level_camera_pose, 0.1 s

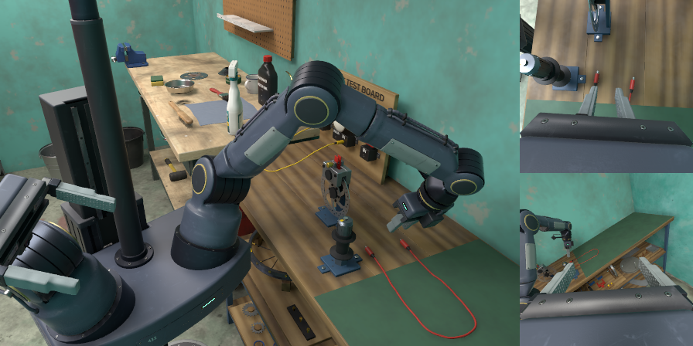R -211 310 385, 96 29 -1, -9 27 -96, 110. L 318 554 743, -25 87 43, 92 8 37, 30. Base. Camera 664, 0 49 87, 100 0 0
R447577346596529499491527404110 L580639436475587543592508537030 B500500500

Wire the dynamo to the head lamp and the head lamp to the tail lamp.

R447577346596529499491526404110 L578648432469587539587509549030
